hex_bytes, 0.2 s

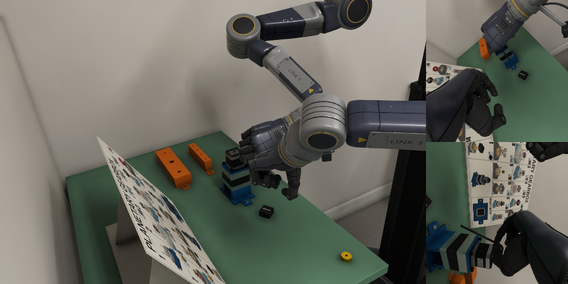R 39 462 770, -66 58 47, -65 -14 -74, 0, tips 18 39 106, 19 53 108, 6 44 67, -10 41 59, -21 40 54. L 98 436 567, 0 100 0, 52 0 -86, 7, tips 17 -32 106, 18 -63 108, 7 -43 74, -10 -40 66, -21 -39 59. Base. Camera 607, -4 47 88, 100 9 0

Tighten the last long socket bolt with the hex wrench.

72C8867ED7616A6731FFF800800800800800800800800800800800800800800800800800800800800800EE1800800800800800800800800800800800800800800800800800800
